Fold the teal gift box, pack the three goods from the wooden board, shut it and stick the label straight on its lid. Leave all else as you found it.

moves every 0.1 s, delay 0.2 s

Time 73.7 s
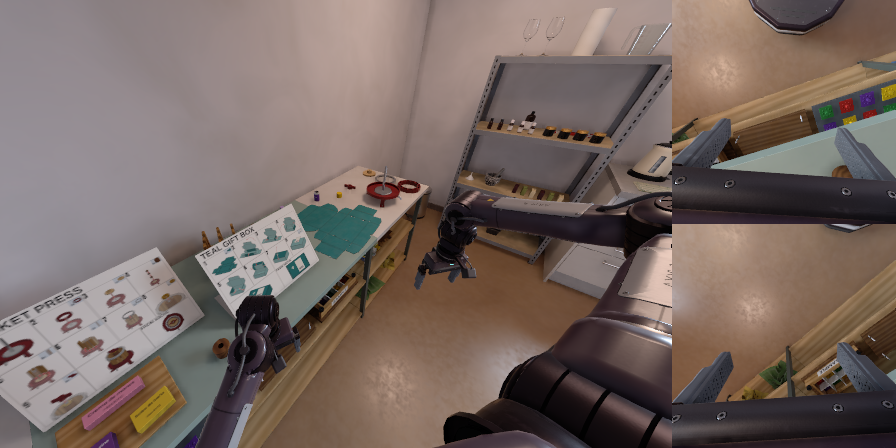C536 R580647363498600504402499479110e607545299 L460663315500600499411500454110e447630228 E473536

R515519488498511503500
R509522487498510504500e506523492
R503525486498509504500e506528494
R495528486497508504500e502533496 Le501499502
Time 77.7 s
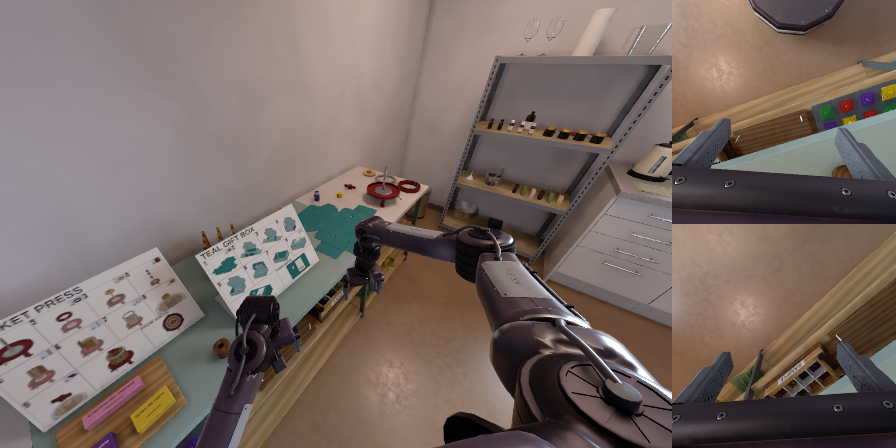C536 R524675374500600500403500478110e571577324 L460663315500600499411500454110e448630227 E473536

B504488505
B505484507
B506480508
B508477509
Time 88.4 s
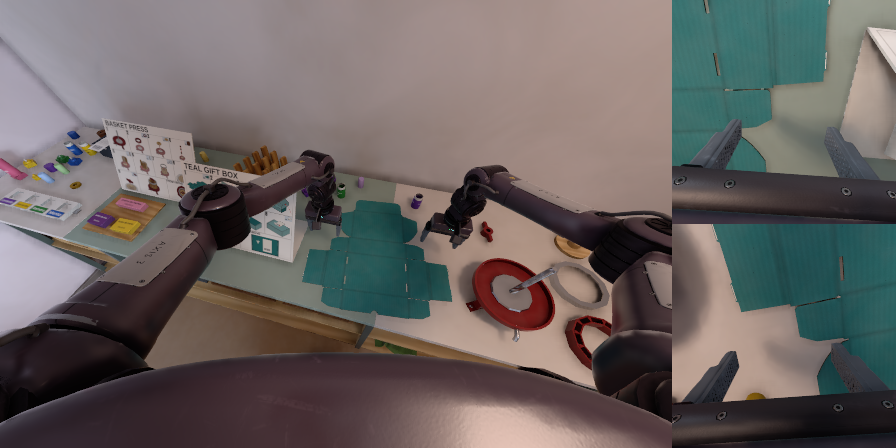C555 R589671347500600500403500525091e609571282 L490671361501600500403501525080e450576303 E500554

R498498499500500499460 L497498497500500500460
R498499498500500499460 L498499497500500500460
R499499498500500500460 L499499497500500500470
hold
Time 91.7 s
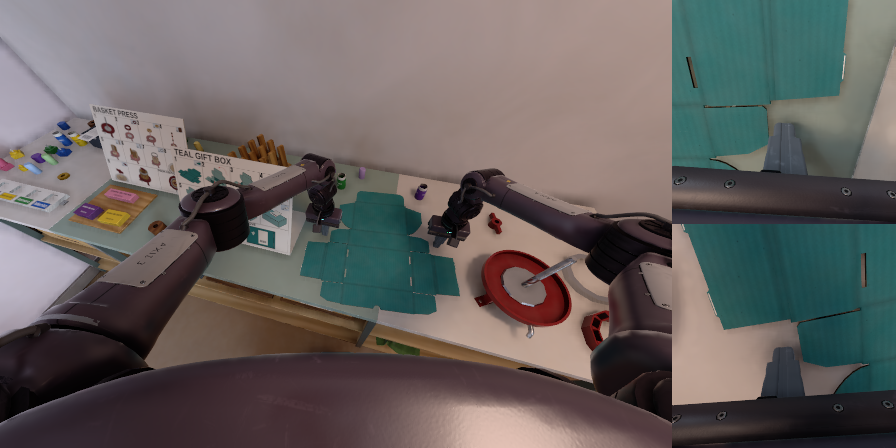C555 R588673347500600500403500525000e608572282 L491673360500600500403500525000e450577303 E500554

R497504497 L501504497
R498504497 L500504497
R499504498 L498504497
R499504499 L498504498
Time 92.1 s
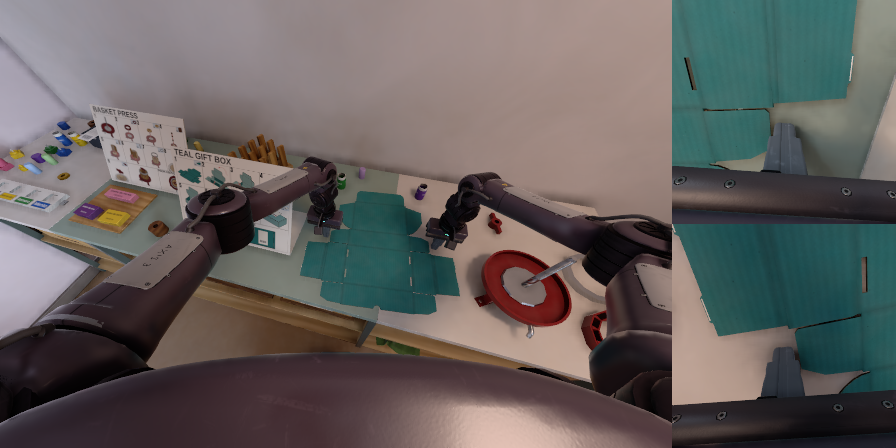C555 R587676346500600500403500525000e608573282 L492675360500600500403500525000e452578303 E500554

R499499499 L498499498
hold
L499499498
L499499498500500500500
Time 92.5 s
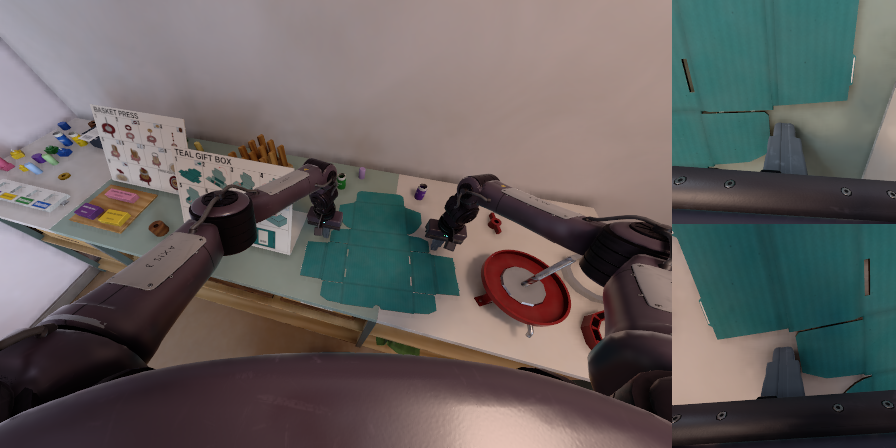C554 R587676346500600500403500525000e608574283 L491676360500600500403500525000e453578303 E500554

hold
hold
R496498500 L502499497
R493498499 L504499496500500500500
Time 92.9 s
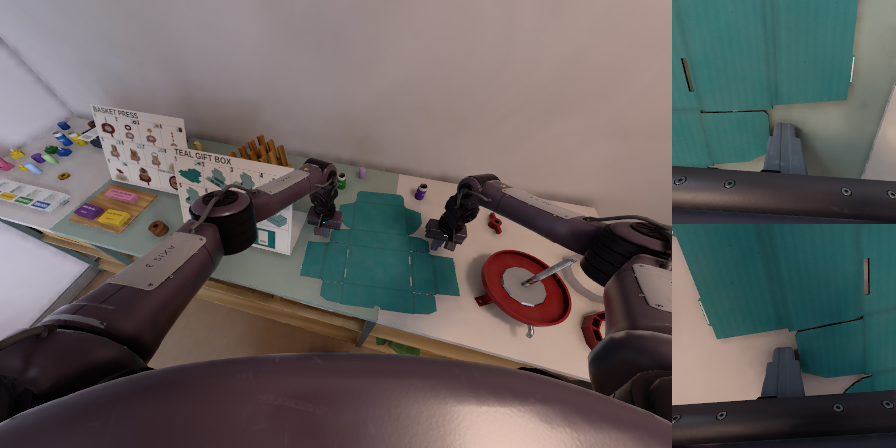C554 R587676346500600500403500525000e608574282 L491676360500600500403500525000e453578302 E500554

R491498493 L500499493
R491498485 L495499490
R488498479 L492499488
R486499475 L491499487
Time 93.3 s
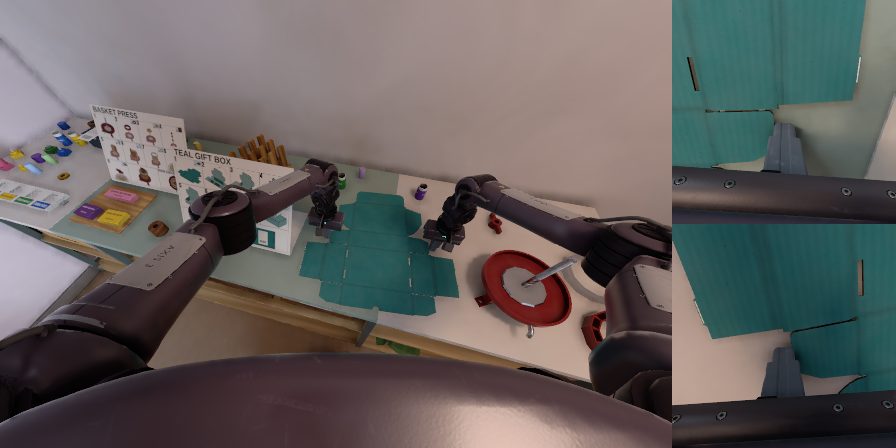C555 R584676344500600500403500525000e608574282 L492676358500600500403500525000e453578302 E500554

R486499474 L491499487
R486499475 L492499487
R487500478 L493499489
R489499483 L494499491
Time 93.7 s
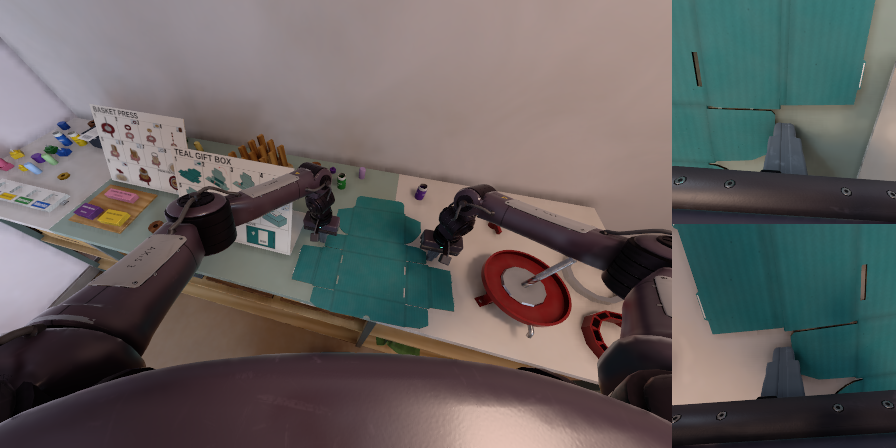C555 R579676334500600500403500525000e613574277 L488676354500600500403500525000e443579303 E500554

R493499490 L496499494
hold
hold
hold
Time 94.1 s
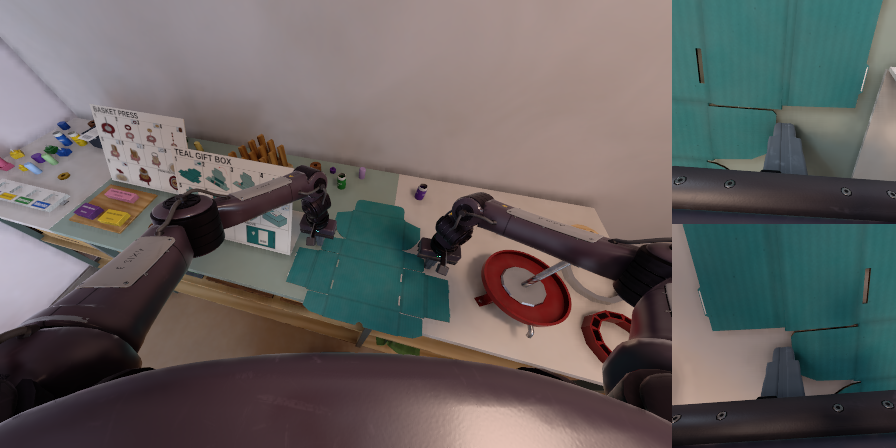C554 R576676328501600500403500525000e615574274 L486676351500600500403500525000e437580302 E500554

R498499499 L500499498
R497499498
R496498499 L502498497
R495497500 L504497497
R494494501 L505495498
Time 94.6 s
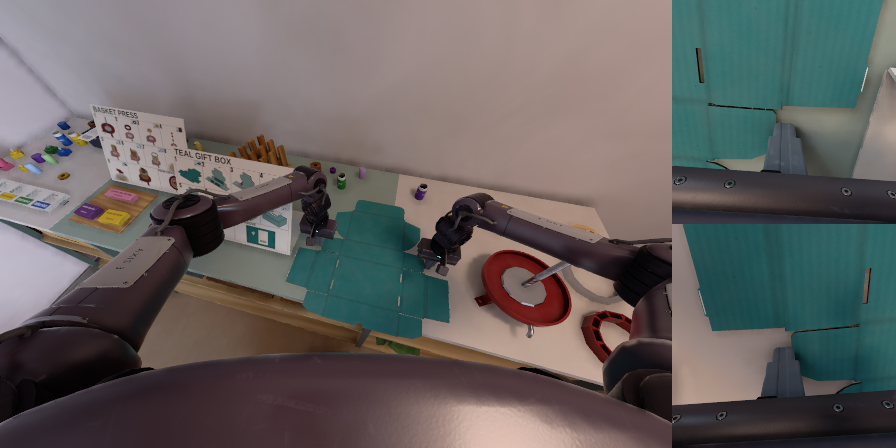C555 R576676328500600500403500525000e615574273 L486676351500600500403500525000e437580302 E500554

R493492501 L505492498
R493490502 L506490497500501499500
R492488502 L507488497
R490485502 L508485497
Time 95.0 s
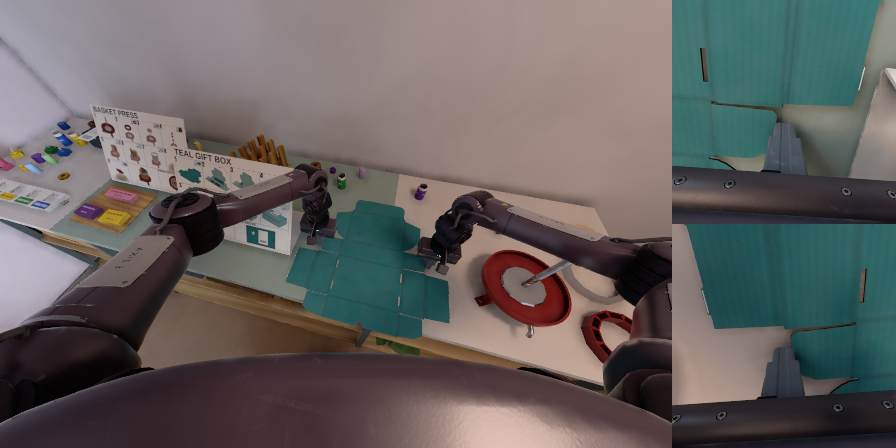C555 R576674328501600500403501526000e615574274 L486674351499600500403499525000e437580302 E500554

R490484501 L509484497
R497492500 L502493498
R505504498 L493503501
R508512497 L490512502
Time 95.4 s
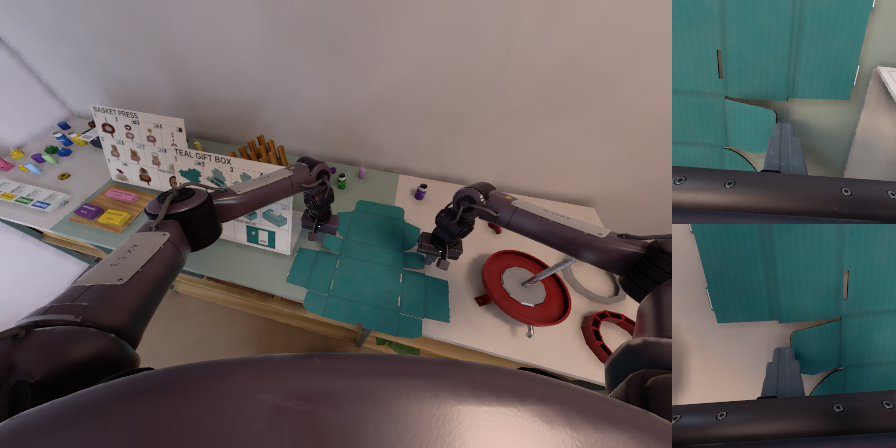C554 R574668328501600500403501525000e616572274 L488668351499600500403498526000e437577303 E500554

R507515497e499501501 L492515501
R504510498e498500503 L495510499
Re498501502
hold
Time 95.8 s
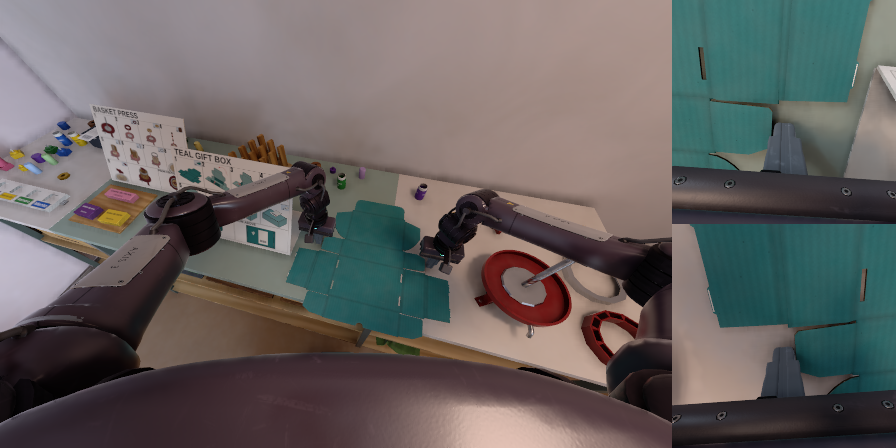C555 R577674327500600500403500525000e616572273 L485673351500600500403500526000e436579302 E500554

hold
hold
hold
L500500500
hold
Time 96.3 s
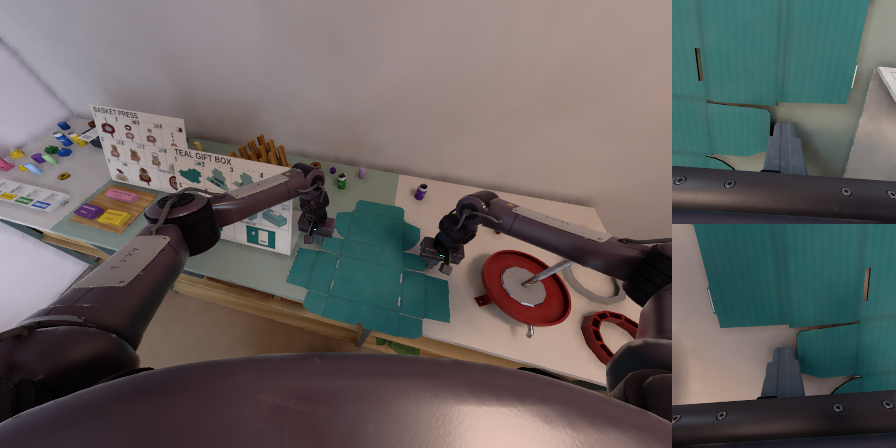C555 R578674327500600500403500525000e616573273 L485674351500600500403500526000e435579302 E500554

hold
hold
R499503500 L499502497500499500500
R498505501500499500500 L499505496
R494503501 L503504496
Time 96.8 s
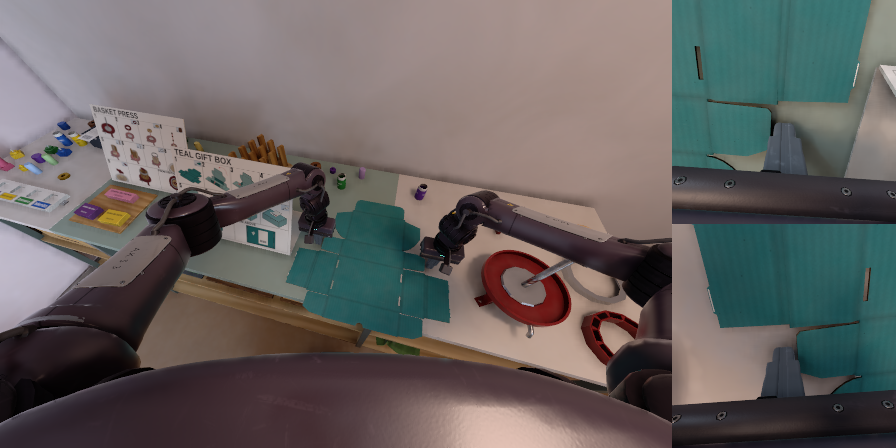C555 R578674327500600500403500525000e616573273 L485674351500600500403500526000e436580302 E500554

R492500501 L506500497500500499500
R492495500501500503500 L506495497499500497500
R492491501502500506500 L506491496498500494500
R489487502502500509500 L509487495498500491500
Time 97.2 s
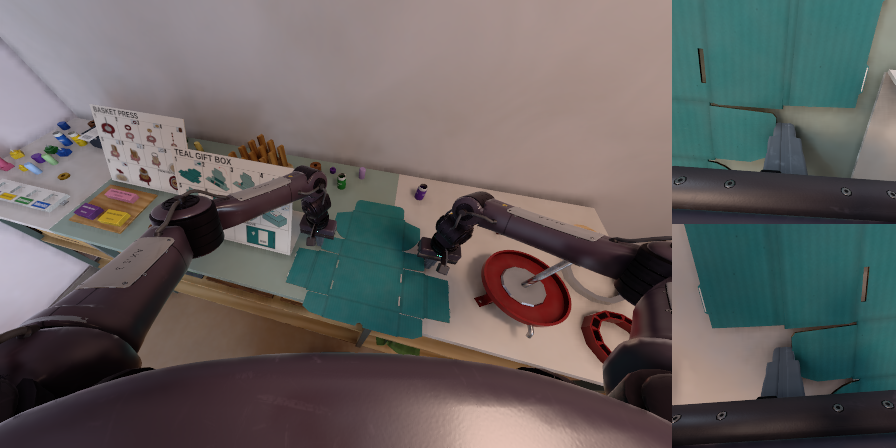C555 R576676328500600500403500525000e615574274 L486676351500600500403500525000e437580302 E500554

R486484502503500511500 L512484495498500489500
R482480503503499511500 L516481494497500488500
R478479504503499511500 L520479493497500489500
R471483506503500511500 L527483492497501490500
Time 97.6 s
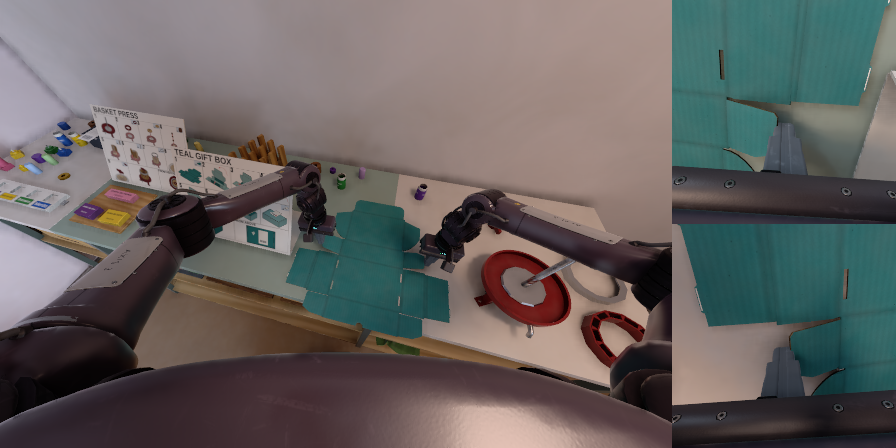C554 R574671329489599503404489525000e618572270 L488671350510599497403510524000e432580302 E500554

R467488507502500510500 L531488491498500490500e507500503
R466494508502500509500 L533495491498500490500
R467501507503500508500 L531502491498500491500
R471510506502500505500 L527510491
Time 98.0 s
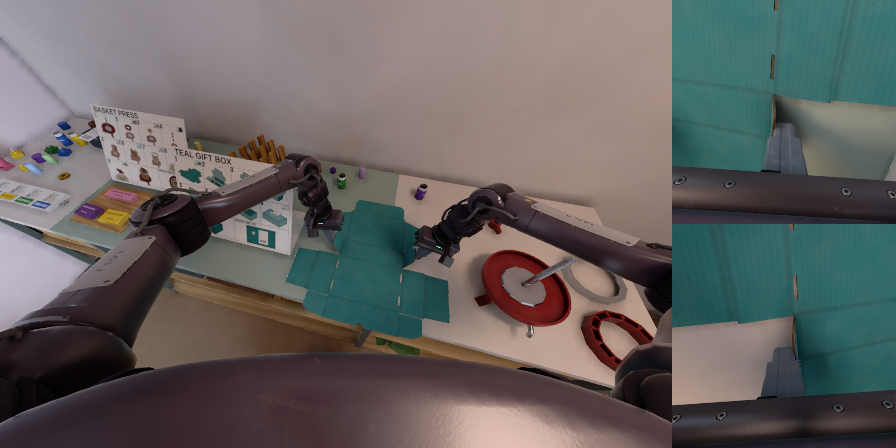C554 R563663332474596506406473524000e619571269 L500663347525597493406526524000e431579302 E500554

R474516505 L523516492
R480518504e486509515 L518518494
R486516502 L513516495
R491512501 L508512497
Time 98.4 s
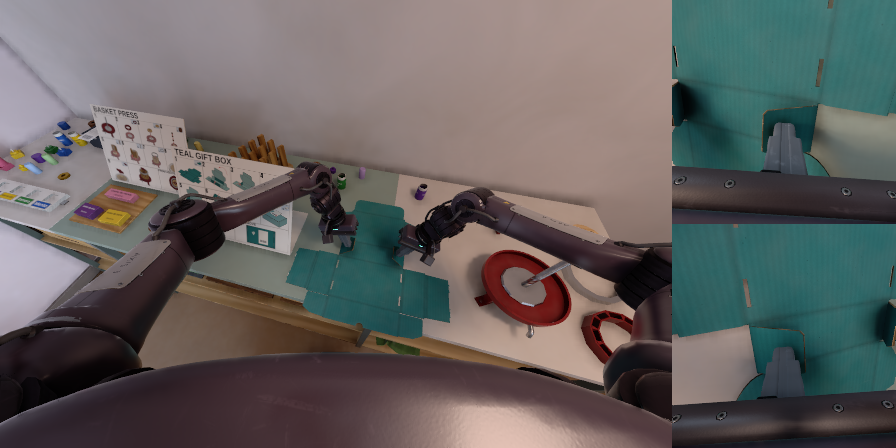C554 R550667335467594508409466523000e615576273 L512667344532594491409534523000e437583301 E500554

R494508500 L504508497
R496504499
L500501498
R499500499
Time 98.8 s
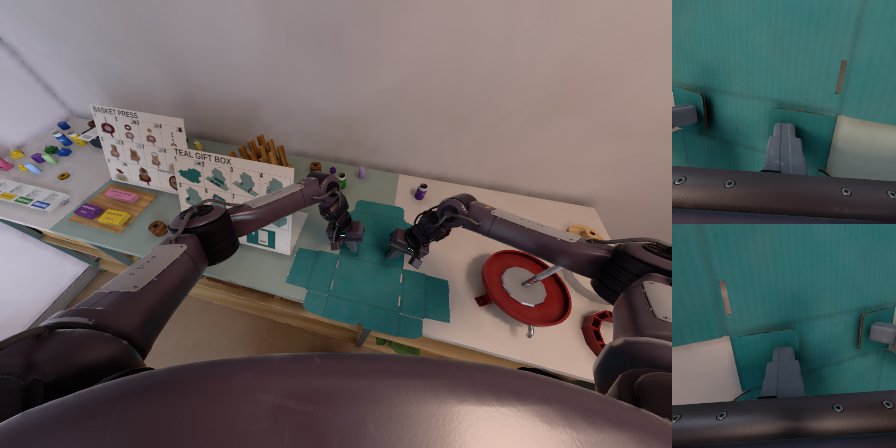C554 R546673336467594508409466523000e611578276 L517673343532594492409533523000e443585300 E500554

hold
R499498499 L500499498
R497487499 L501488498
R496475499 L502475497
R497467494500500499500 L498467493
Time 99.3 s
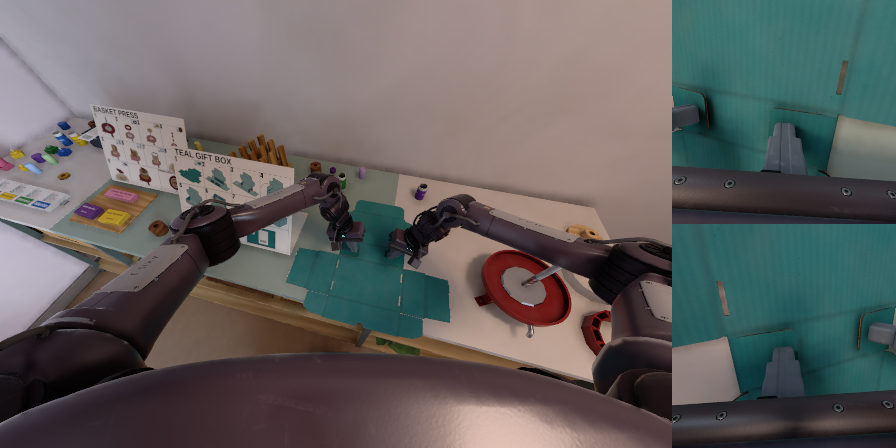C554 R546673336467594508409466523000e611578276 L517673343532594492409533523000e443585300 E500554

R498467485499500498500 L492468485501500502500
R504480467498500495500 L479479473501500505500
R511494452498500492500 L467493463502500508500e466494497
R518503445498500491500 L458503461502500509500e463487497
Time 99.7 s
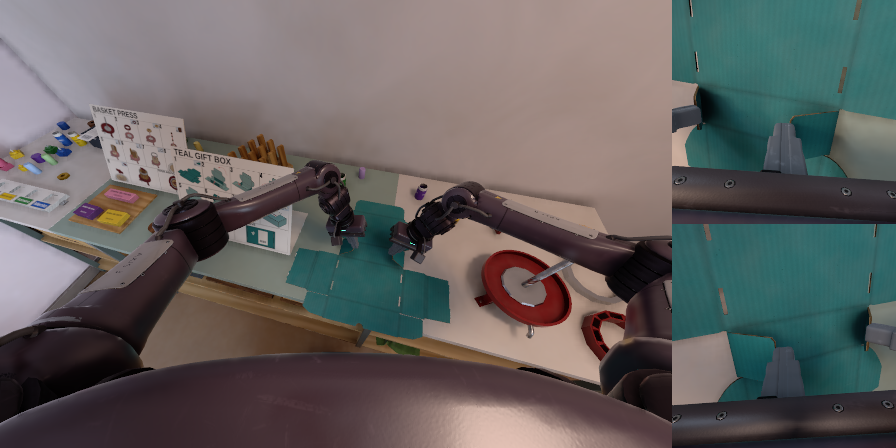C555 R545661333468594508408467523000e614574274 L516661340531595492408532523000e436582301 E500554

R523507447498500491500 L454507463502500509500e465486495
R526510448497500491500 L451509466502500509500e466492491
R527511449497500491500 L450511468502500509500e468492490
R527511449498500491500 L451512469501500508500e471489490
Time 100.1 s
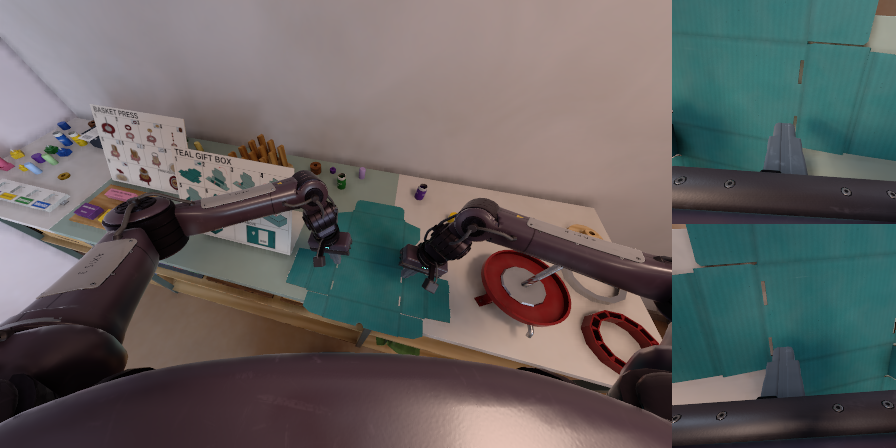C554 R552661311481598505405480524000e622570265 L500661324519598496405519524000e420578299 E500554

R524513451498500492500 L454513468501500508500e475494488
R517519455498500493500 L463518468502500508500e482503488
R509522463498500493500 L474522472501501507500
R504514479 L486515483
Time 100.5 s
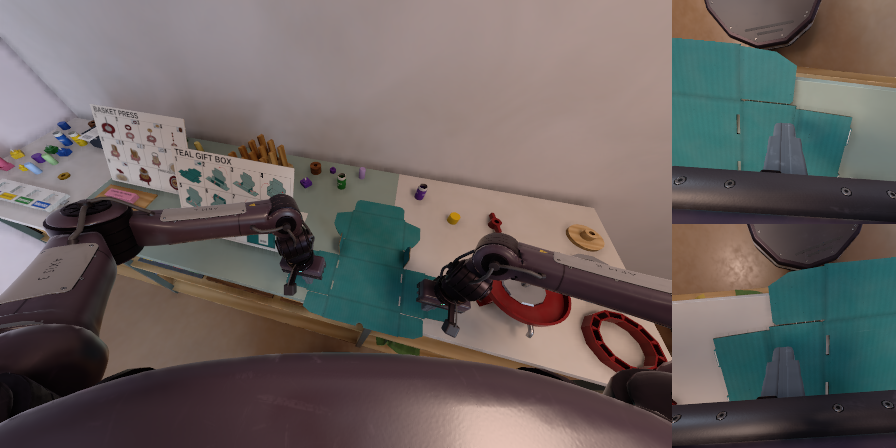C554 R564666289494600502403493525000e627567253 L478666311506600499403506524000e406575294 E500554

R501504494 L495505495500500501500
R500500499
hold
hold
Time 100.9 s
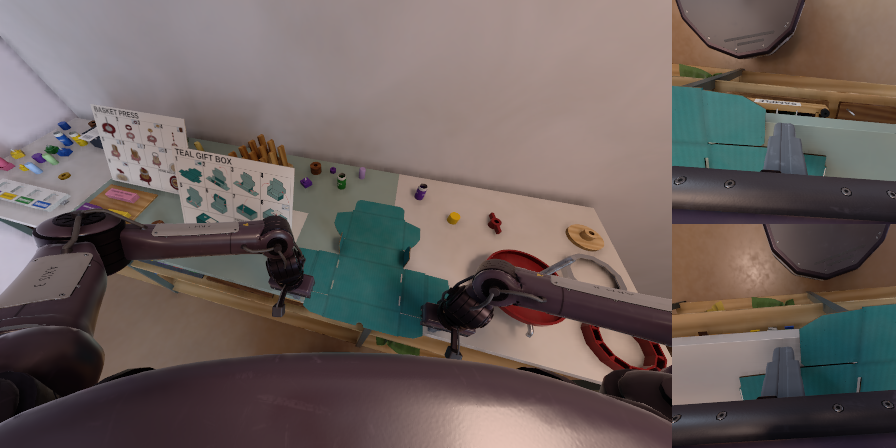C554 R567672280500600500403500525000e627568251 L471673303500600500403500525000e403577291 E500554

hold
hold
L500500499
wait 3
R497504500 L502504498
R496509500 L504509497
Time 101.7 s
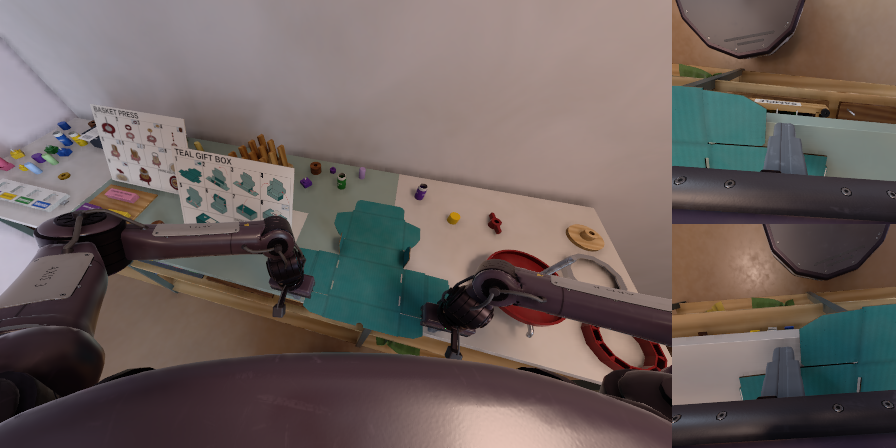C554 R567673279500600500403500525000e627568251 L472673303500600500403500525000e403577291 E500554

R496508499 L504508497
R496505500 L503504498
R495502500 L503502498
R495499500 L504500498
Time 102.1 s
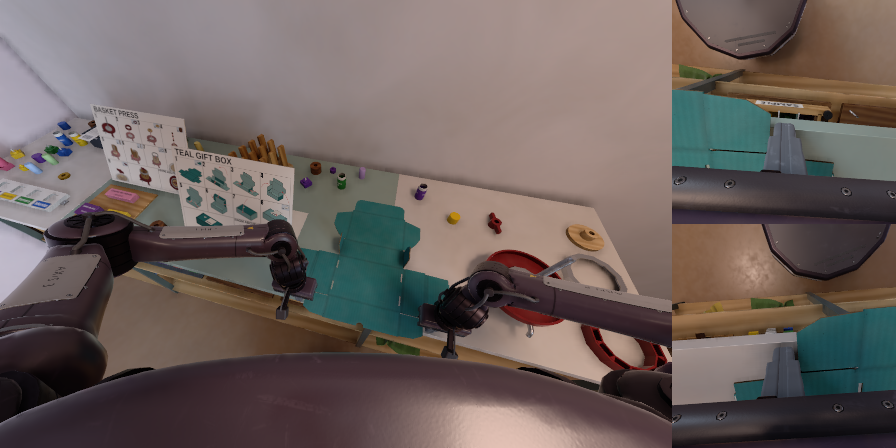C554 R566675280500600500403500525000e626570253 L473675302500600499403500525000e405579292 E500554

R495498500 L504499498
R494497501 L504497498
R493495501 L504495498
R493493501 L505493498500500499500
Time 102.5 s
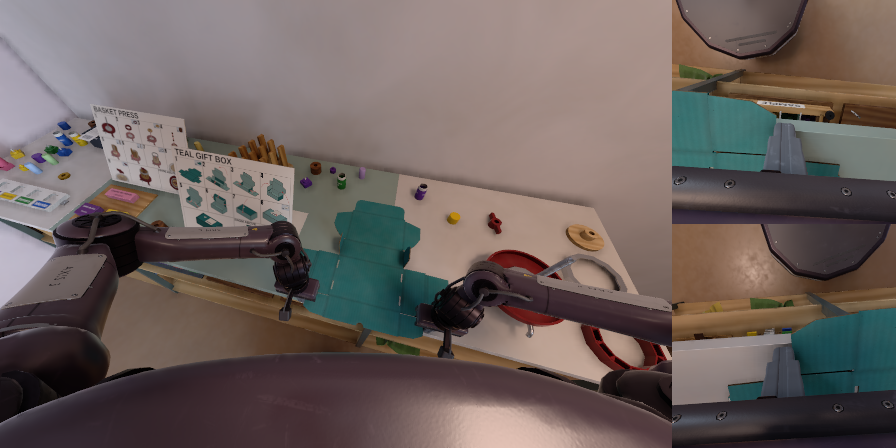C554 R565676280500600500403500525000e626571254 L474676302499600500403499525000e407580292 E500554

R493490501 L506490498
R492488501 L507488497
R490485502 L509485497
R490484502 L509484497e504488507
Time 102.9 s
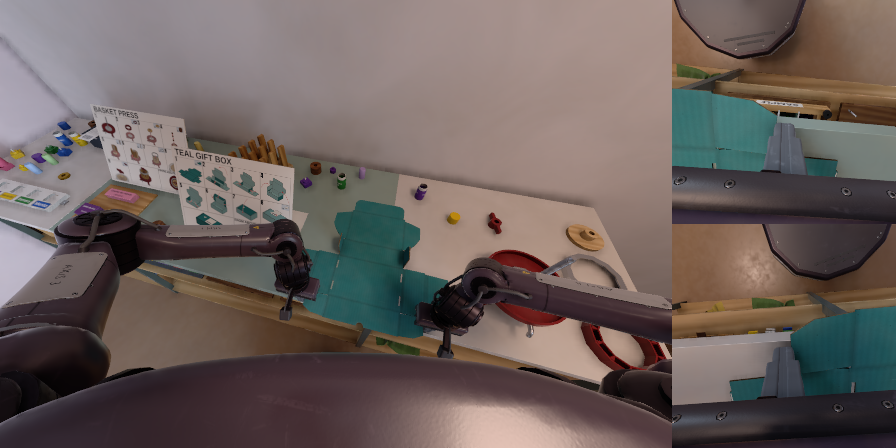C554 R564673280501600499403501525000e626571255 L475673302498600500403498524000e407579293 E500554

R497492500 L502493499e500485506
R506503498 L494504501e494492500
R509512497 L491512501e493501496
R506515497 L492514500
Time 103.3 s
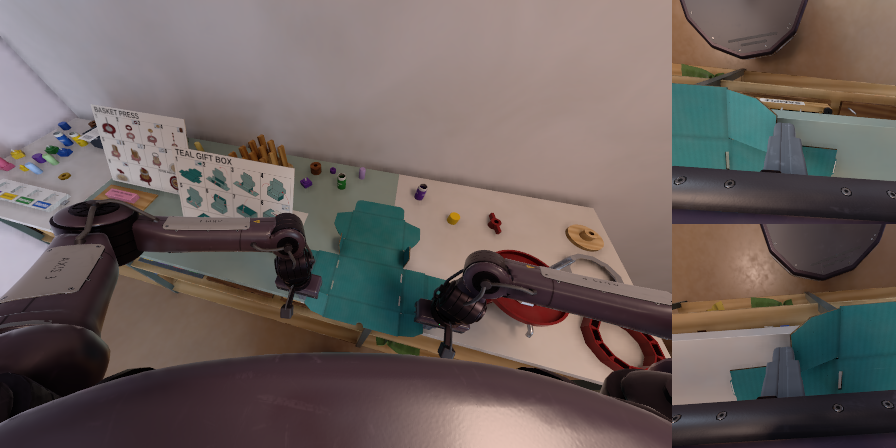C554 R563669281500600500403500525000e626570255 L476669302499600500403499524000e408575295 E500554

R502510498 L495510499
hold
hold
hold
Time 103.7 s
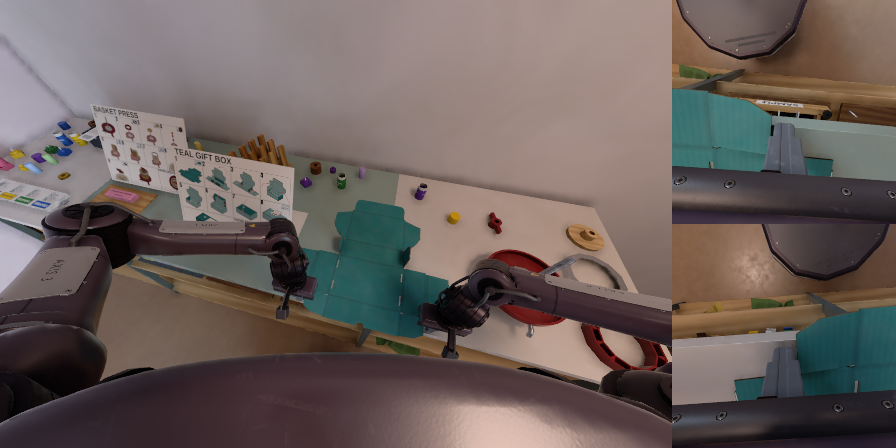C554 R566674280500600500403500525000e627569252 L473673302500600500403500524000e406576294 E500554

R499503499 L500503500
R498506499 L501506500
R495504500 L503504498
R493499501e496502510 L506500497
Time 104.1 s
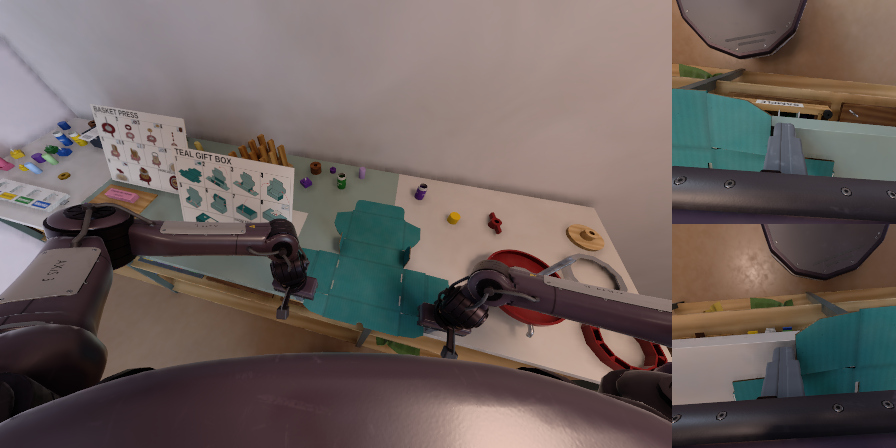C554 R565675280499600500403500525000e627570253 L473675303500600500403500524000e406576294 E500554

R493495501501500502500 L506495497500500497500
R492491501502500506500 L507491497499500493500
R490487502503500509500 L509488496498500490500
R487484503503500511500 L512485496497500489500
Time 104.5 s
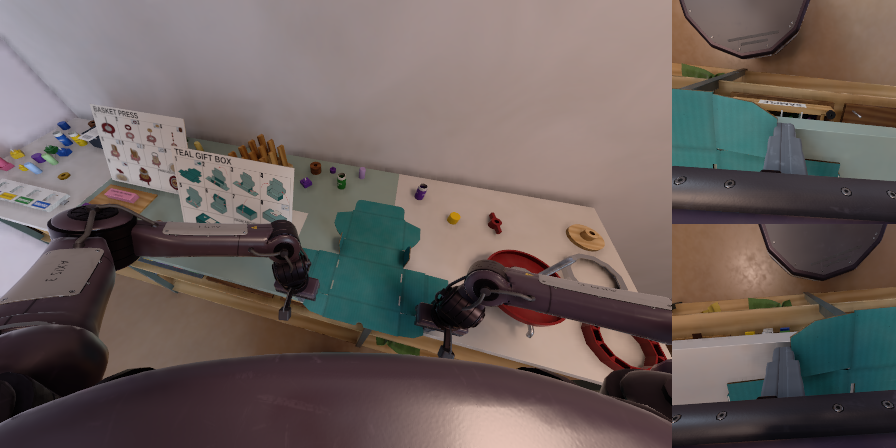C554 R564674280498600500403498524000e626570254 L475674302502600499403502524000e407577293 E500554

R483481503503500512500 L516481495497500489500
R478479504503500511500 L521479494497500489500
R471482506503500510500 L528483492498500489500
R468488508503500509500 L531488491498500490500e505501503
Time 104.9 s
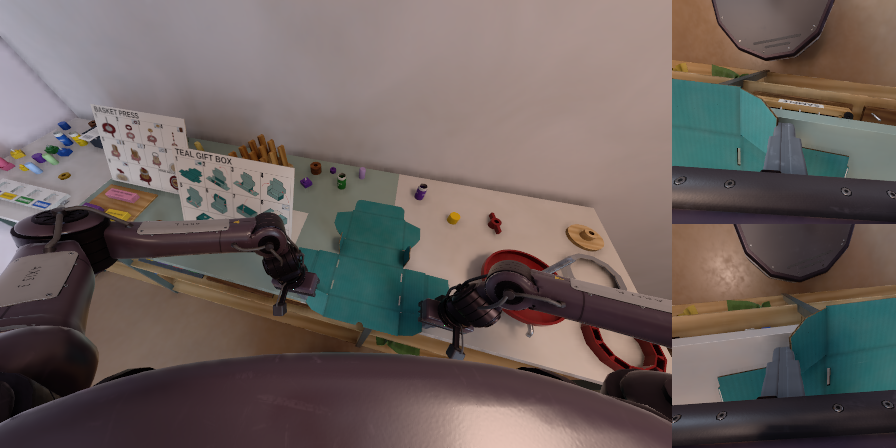C554 R560667282484599504404483524000e629564247 L479667301516599496404516524000e400574291 E500554

R467495508502500509500 L532495491498500491500
R467502507502500509500 L532502491498500491500
R470510506502500506500 L529511492
R475516505 L524517493
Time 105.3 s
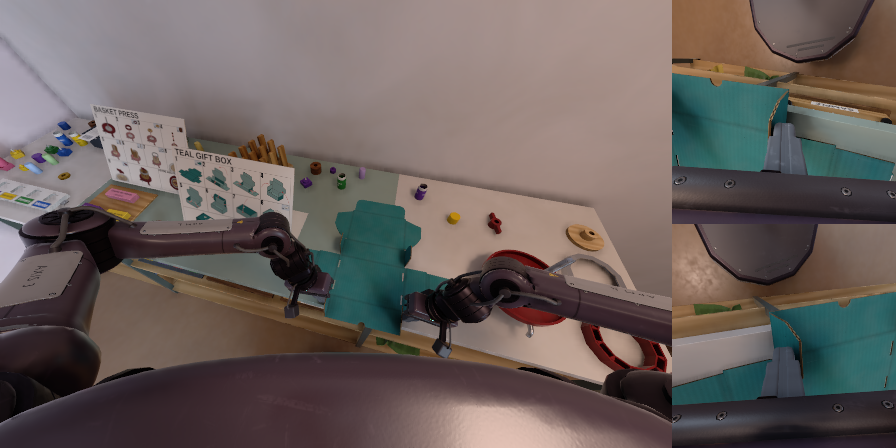C554 R546663285470595507408469523000e628565249 L493663298530595493408531523000e402575291 E500554

R481518504 L518518494
R486516503 L512516496500500499500
R491512501 L508512497
R494508500 L505508497
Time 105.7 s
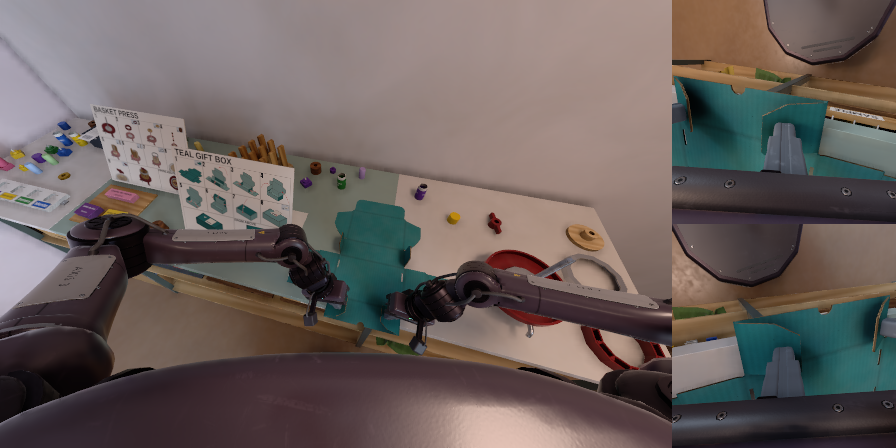C554 R536670287467594508409466523000e624574256 L503670295532594492409533523000e409582293 E500554

R496504499 L501504498
hold
hold
R497488499 L501488499
